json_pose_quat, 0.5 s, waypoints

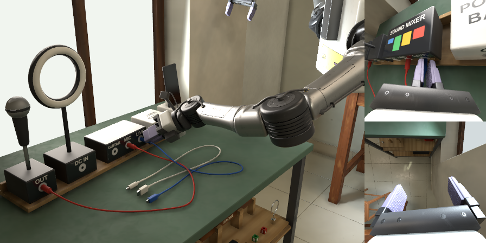R 350 -446 358, 32 31 -90, 85 -51 13, 94. L 671 188 56, 85 -8 -53, -46 -62 -64, 11. Base. Camera 526 1212 529, 4 -92 -38, -100 -4 0
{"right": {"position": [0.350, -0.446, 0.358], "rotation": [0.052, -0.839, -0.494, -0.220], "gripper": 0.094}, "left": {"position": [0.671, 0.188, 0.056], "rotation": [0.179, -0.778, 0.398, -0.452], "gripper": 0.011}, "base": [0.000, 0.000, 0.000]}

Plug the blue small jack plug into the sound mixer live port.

{"right": {"position": [0.351, -0.448, 0.359], "rotation": [0.051, -0.839, -0.495, -0.221]}, "left": {"position": [0.679, 0.186, 0.059], "rotation": [0.012, -0.834, 0.343, -0.431], "gripper": 0.000}}
